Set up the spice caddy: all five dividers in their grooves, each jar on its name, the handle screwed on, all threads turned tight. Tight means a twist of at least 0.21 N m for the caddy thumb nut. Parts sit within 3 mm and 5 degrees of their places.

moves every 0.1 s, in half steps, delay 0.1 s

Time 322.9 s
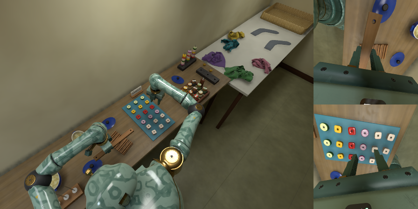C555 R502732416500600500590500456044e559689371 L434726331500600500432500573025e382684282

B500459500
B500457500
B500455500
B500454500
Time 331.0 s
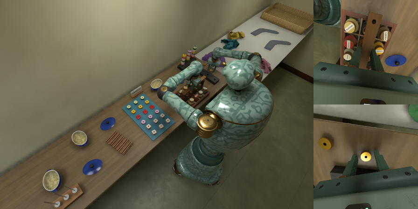C555 R637775541500600500590500455044e691701496 L568738454502600502432500573025e515694405

L500506500498500501500
L500512500497500502500
L502514499498500504500e505514503
L499512498
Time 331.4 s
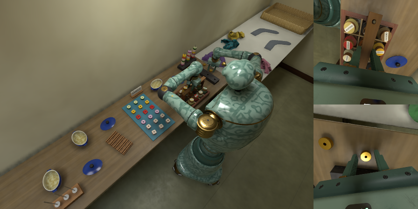C555 R637775541500600500590500455044e691701496 L569740455501600500432500573025e516695406

L499508498497500502500
hold
L502500499
hold
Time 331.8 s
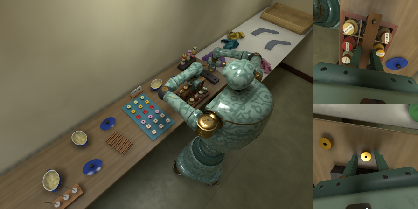C555 R637775541500600500590500455044e691701496 L569741454499600499432500573025e517696406

hold
R502500499500500500460 L500500500500500500519
R502500499500500500460
R500498500500500500467
hold
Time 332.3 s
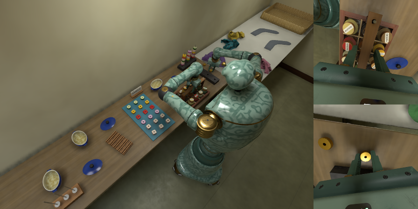C555 R637775541500600500590500455026e691701496 L568741455500600499432500573044e517697406

R499492498 L500494497
R500464497 L493468491
R502430499 L479446481
R500404497 L454454458
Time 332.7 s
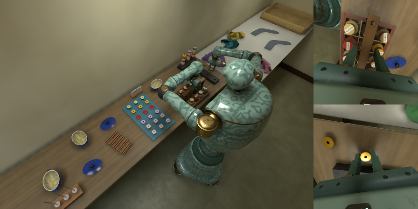C555 R637767541500600501590500455026e693698496 L566735453499600499432500573044e514691405

R498394494500498500500 L432474437
R485396481500492500500 L420492428e432502421
R471408464499482498500 L419502427e436514413
R454436445499472498500 L420512425e442518408
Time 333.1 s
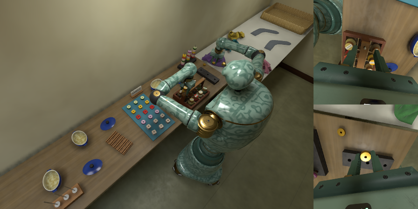C555 R634745537500600501592500462026e694693495 L550732438500600500432500573044e500690388

R443462431498466501500e485488510 L422518424e449522400
R439476423498462501500 L422520427e456524397
R439480423499462498500 L422522427499500498500e466526389
R439482423499462498500 L422524427e475526387
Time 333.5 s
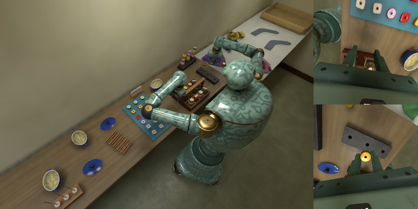C555 R623739523500600501599500485026e692691497 L535736424500600500432500573044e492694371

R438482424498462501500 L424524430e484522390
R438482424498462501500 L435522437e494518405
R439482423498462501500 L447516450
R440482425500462500500 L470510472
